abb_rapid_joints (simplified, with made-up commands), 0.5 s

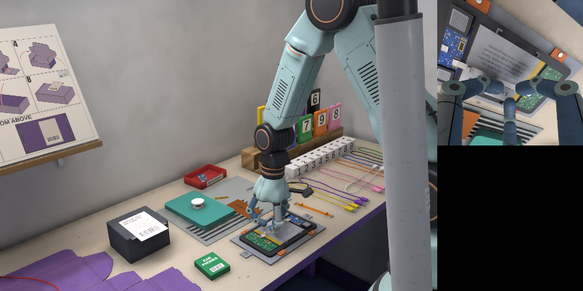R joints 1 18 131 9 22 -98, 335 9 830, 0 6 -100, 3 100 6, 19, tips 0 -18 134, 15 9 133, -15 8 133. Torso joints 230. Base. Camera -254 700 1426, 69 -62 -37, -68 -73 -5
MoveAbsJ [0.8,17.7,131.0,9.2,21.6,-97.7], v10, fine, tool0;
g_MoveTo 18.9;
Set_thumb [0.0,-18.4,134.2];
Set_index [14.6,8.5,132.8];
Set_middle [-14.9,8.2,132.6];
Set_torso [230.4];
Set_base [0.0,0.0,0.0];

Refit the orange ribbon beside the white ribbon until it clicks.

MoveAbsJ [2.0,17.1,130.5,8.0,23.0,-96.4], v30, fine, tool0;
g_MoveTo 21.9;
Set_thumb [0.0,-19.2,133.0];
Set_index [16.7,9.5,132.8];
Set_middle [-16.9,9.2,132.6];
